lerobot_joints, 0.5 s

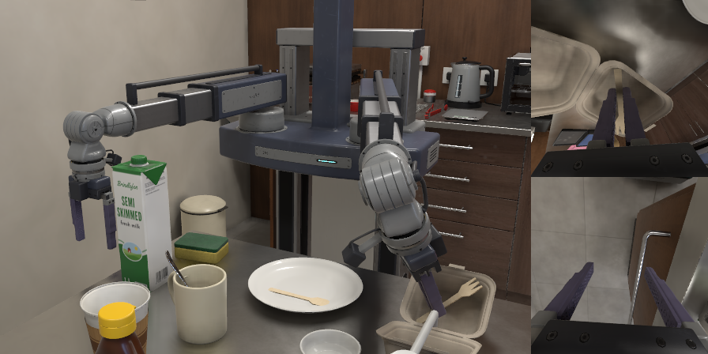R joints 5 92 120 0 -90 -5, 660 -224 918, 0 0 -100, 0 100 0, 80. L joints 20 167 167 -22 -108 104, 642 474 947, -42 23 -88, -75 -63 19, 10. Torso joints 667. Camera 1422 624 1379, -83 -47 -29, -49 87 -1
{"right_j1.pos": 5.0, "right_j2.pos": 91.8, "right_j3.pos": 119.6, "right_j4.pos": 0.0, "right_j5.pos": -90.0, "right_j6.pos": -5.0, "right_grip.pos": 100, "left_j1.pos": 19.8, "left_j2.pos": 166.9, "left_j3.pos": 166.9, "left_j4.pos": -22.1, "left_j5.pos": -108.2, "left_j6.pos": 104.1, "left_grip.pos": 12, "t1.pos": 667.4}

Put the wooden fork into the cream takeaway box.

{"right_j1.pos": 5.1, "right_j2.pos": 91.8, "right_j3.pos": 119.6, "right_j4.pos": 0.0, "right_j5.pos": -90.0, "right_j6.pos": -5.0, "right_grip.pos": 100, "left_j1.pos": 19.8, "left_j2.pos": 167.0, "left_j3.pos": 167.0, "left_j4.pos": -22.3, "left_j5.pos": -108.3, "left_j6.pos": 104.1, "left_grip.pos": 0, "t1.pos": 664.7}
